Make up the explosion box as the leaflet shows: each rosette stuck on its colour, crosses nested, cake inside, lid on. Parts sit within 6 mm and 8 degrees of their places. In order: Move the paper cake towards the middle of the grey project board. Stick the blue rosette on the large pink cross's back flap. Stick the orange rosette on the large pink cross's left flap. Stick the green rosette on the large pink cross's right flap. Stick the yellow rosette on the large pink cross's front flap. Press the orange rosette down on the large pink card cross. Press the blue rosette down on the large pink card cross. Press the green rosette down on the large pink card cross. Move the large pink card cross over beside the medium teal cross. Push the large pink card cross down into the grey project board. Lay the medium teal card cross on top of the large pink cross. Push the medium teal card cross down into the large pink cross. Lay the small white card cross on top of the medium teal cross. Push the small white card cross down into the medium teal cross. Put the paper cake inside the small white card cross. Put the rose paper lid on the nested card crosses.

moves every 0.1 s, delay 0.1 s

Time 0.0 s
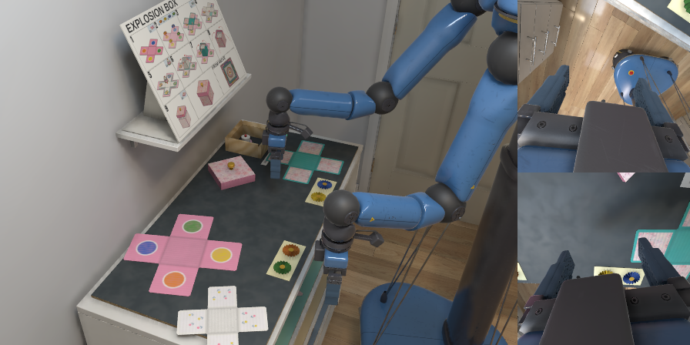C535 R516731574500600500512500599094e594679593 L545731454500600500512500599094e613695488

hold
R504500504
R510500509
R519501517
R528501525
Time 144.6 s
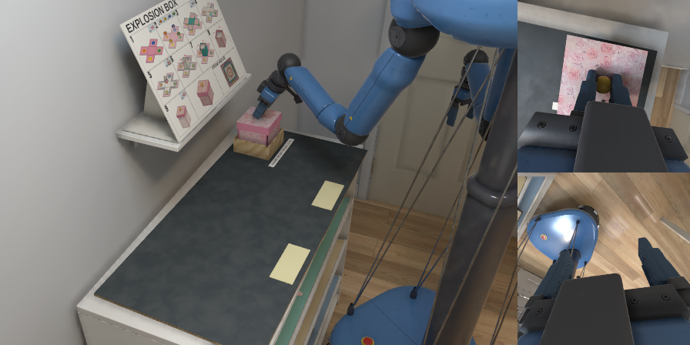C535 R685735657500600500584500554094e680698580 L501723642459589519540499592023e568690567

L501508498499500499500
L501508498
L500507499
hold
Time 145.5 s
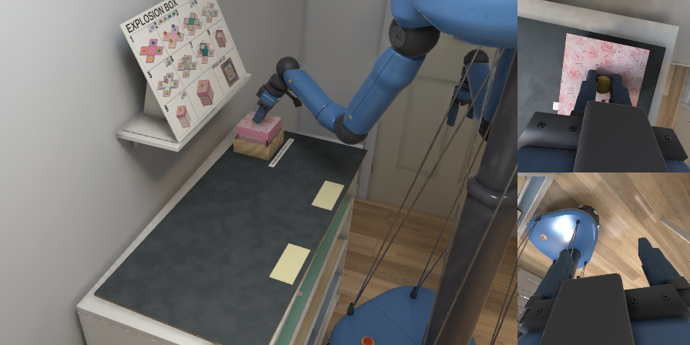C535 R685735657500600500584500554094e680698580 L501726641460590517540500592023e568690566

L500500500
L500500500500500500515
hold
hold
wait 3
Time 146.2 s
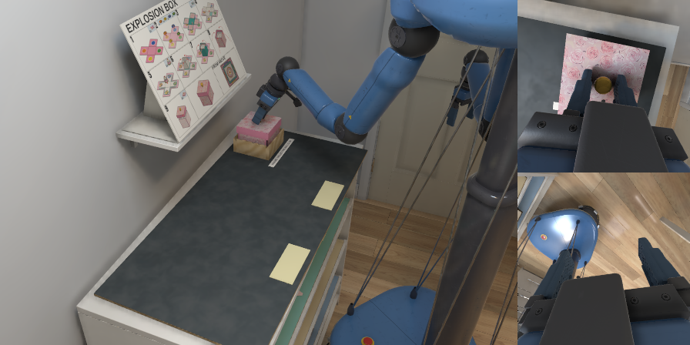C535 R685735657500600500584500554094e680698580 L501726641460590517540500592038e568690566

hold
L500494500
L500487500
L503480499
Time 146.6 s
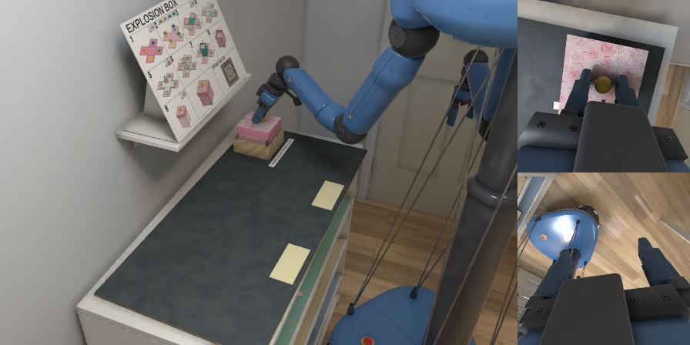C535 R685735657500600500584500554094e680698580 L501725641460590517540500592038e568690567

L507476497
L517480493
L529486488
L535490486
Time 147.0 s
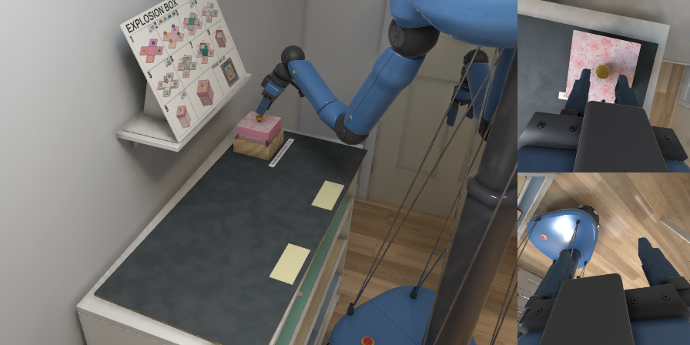C535 R685735657500600500584500554094e680698580 L508715638460590517540500592038e571691565

L535492486
L528494488
L520496492
L511498496
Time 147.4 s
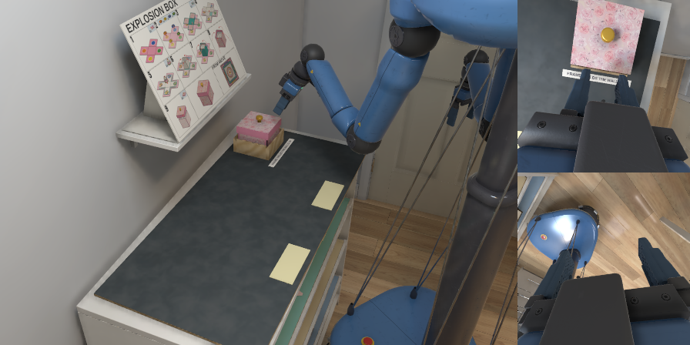C535 R685735657500600500584500554094e680698580 L521712633460590518540500592038e578694559

hold
hold
hold
hold
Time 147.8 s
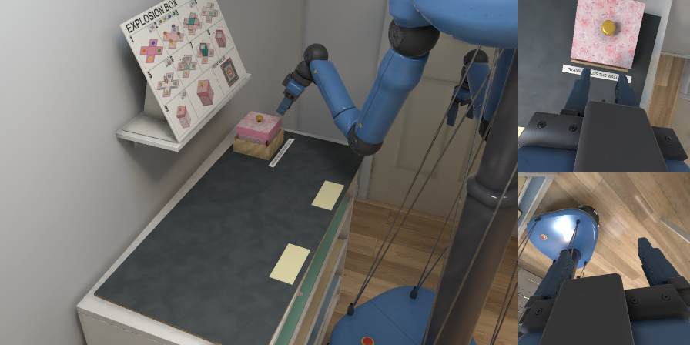C535 R685735657500600500584500554094e680698580 L522712633460590517540500592038e578695559

hold
hold
hold
hold
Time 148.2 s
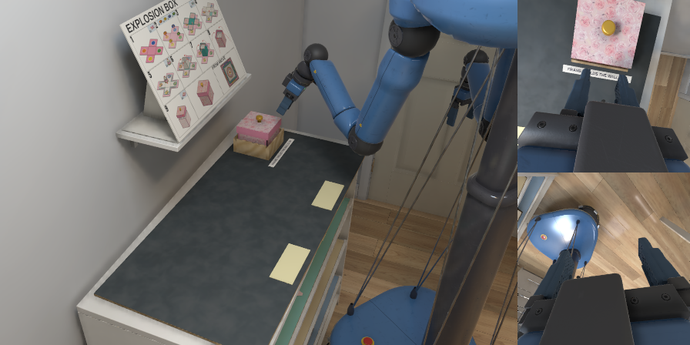C535 R685735657500600500584500554094e680698580 L522712633460590517540500592038e578695559

hold
hold
hold
hold
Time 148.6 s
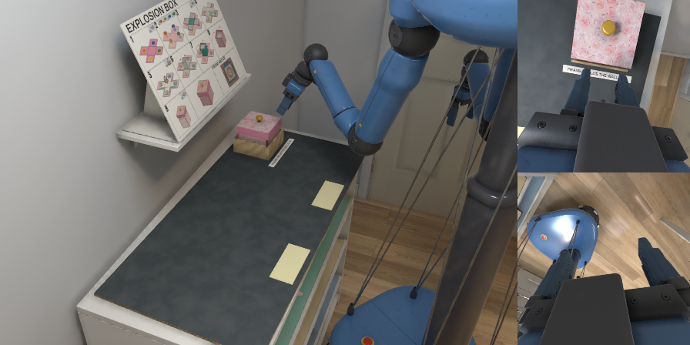C535 R685735657500600500584500554094e680698580 L522712633460590517540500592038e578695559

done
